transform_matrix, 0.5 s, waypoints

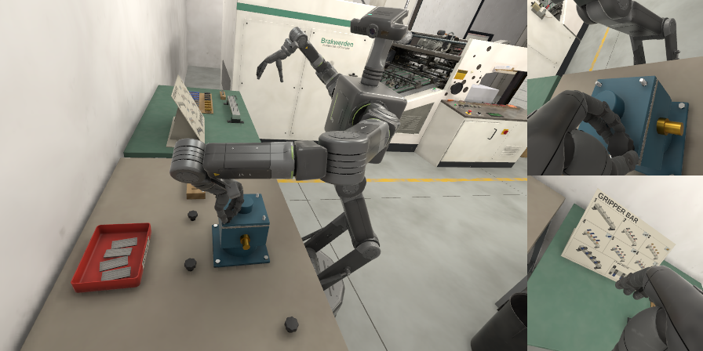R 333 -385 365, 0 0 -100, 100 0 0, 96, tips 15 -12 123, 21 106 124, 4 106 125, -13 107 122, -28 104 102. L 422 437 180, 0 0 -100, 58 81 0, 22, tips 25 -28 124, 24 -67 125, 4 -64 125, -11 -43 56, -22 -42 51. Base. Camera 373 945 641, -5 -84 -54, -99 -2 13
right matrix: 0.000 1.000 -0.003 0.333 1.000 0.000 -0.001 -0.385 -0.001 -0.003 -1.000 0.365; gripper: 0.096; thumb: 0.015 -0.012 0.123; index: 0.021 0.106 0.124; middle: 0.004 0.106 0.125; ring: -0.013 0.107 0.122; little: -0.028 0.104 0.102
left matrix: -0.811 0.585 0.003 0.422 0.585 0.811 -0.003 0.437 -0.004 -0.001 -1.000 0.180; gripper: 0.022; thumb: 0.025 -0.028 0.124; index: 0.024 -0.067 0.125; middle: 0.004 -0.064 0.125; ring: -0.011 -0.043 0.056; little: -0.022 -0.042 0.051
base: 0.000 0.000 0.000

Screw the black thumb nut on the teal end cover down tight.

right matrix: 0.000 1.000 -0.001 0.332 1.000 0.000 -0.001 -0.384 -0.001 -0.001 -1.000 0.366
left matrix: -0.942 0.335 -0.001 0.421 0.335 0.942 -0.006 0.437 -0.001 -0.006 -1.000 0.199; gripper: 0.038; thumb: 0.020 -0.018 0.124; index: 0.024 -0.075 0.125; middle: 0.005 -0.074 0.125; ring: -0.011 -0.042 0.058; little: -0.022 -0.042 0.053
